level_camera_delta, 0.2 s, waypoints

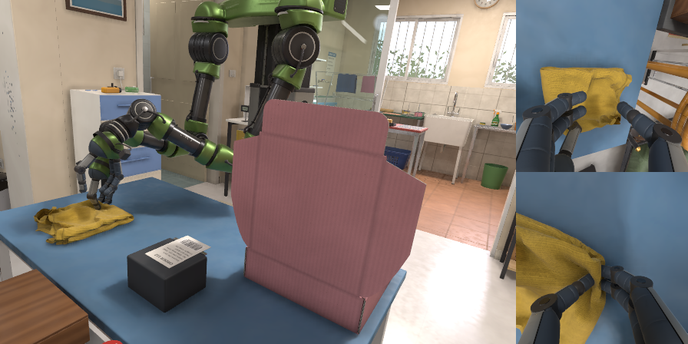R -454 418 950, -4 100 -6, 14 6 99, 2, tips 0 -17 144, 12 2 146, -12 2 147. L -411 319 830, -23 95 -23, -55 -32 -77, 43, tips 0 30 146, 12 -30 146, -12 -29 147. Base. Camera 1188, 2 28 96, 100 -8 0

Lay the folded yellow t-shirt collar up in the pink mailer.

R500503500501500499498t500528485i500478487m500475484 L520510530506501492478t500491497i500507499m500509498 B500500500
